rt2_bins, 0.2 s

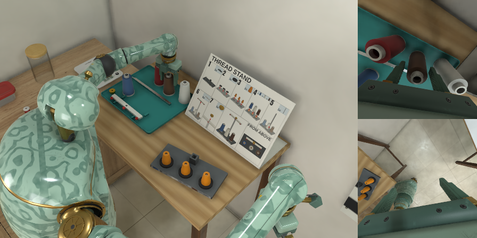R 530 -355 326, 0 0 -100, 0 -100 0, 110. L 515 556 80, 0 0 -100, 65 -76 0, 62. Base. Camera 168 -726 1236, 20 65 -73, 96 -29 0

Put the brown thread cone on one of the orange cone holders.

0 128 128 128 128 128 128 0 128 128 127 128 128 128 111 128 128 128
